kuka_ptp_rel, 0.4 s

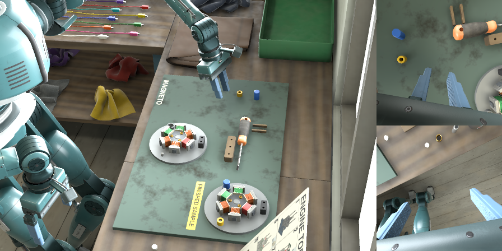R joints 97 78 -95 123 -88 91 -135, 360 -329 207, 0 0 -100, 0 -100 0, 110. L joints 86 64 -105 93 81 -57 20, 513 363 90, 27 -5 -96, -21 -98 0, 30. Torso joints 386. Base. Camera 1041 -1035 1301, -31 67 -67, 92 38 -5

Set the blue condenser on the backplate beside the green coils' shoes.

L: PTP_REL {A1 -5.90, A2 -2.55, A3 3.34, A4 -18.75, A5 8.14, A6 10.11, A7 -15.70}
